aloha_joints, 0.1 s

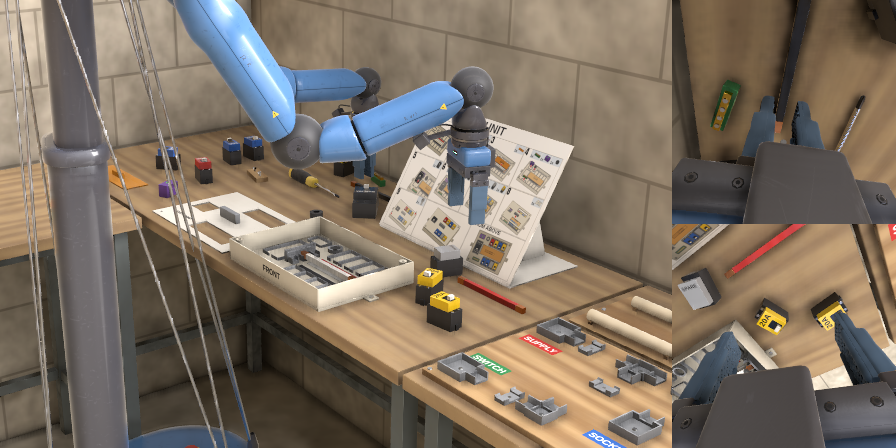R joints 11 24 89 0 -113 -11, 559 -308 192, 0 0 -100, 0 -100 0, 94. L joints 18 27 59 0 -86 -87, 564 377 47, -1 -1 -100, -93 -37 1, 20. Torso joints 775. Base. Camera -137 -2031 850, 24 91 -35, 97 -25 0
[0.322, 0.470, 1.024, 0.003, -1.501, -1.517, 0.21, 0.192, 0.420, 1.561, 0.000, -1.980, -0.192, 1.00, 0.775, 0.000, 0.000, 0.000]

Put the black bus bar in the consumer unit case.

[0.321, 0.470, 1.015, 0.000, -1.485, -1.515, 0.21, 0.191, 0.420, 1.560, 0.000, -1.981, -0.191, 1.00, 0.775, 0.000, 0.000, 0.000]
